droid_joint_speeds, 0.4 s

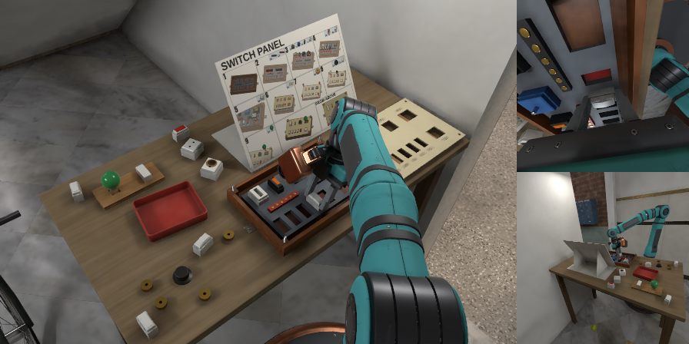R joints 56 -17 126 15 85 -137, 304 -263 878, 8 34 -94, -98 22 0, 43. Base. Camera -13 387 1710, 42 -55 -72, -78 -62 2

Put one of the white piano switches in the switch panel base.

[0.00, 0.00, 0.00, 0.00, 0.00, 0.00, 0.47, 0.000, 0.000, 0.000]
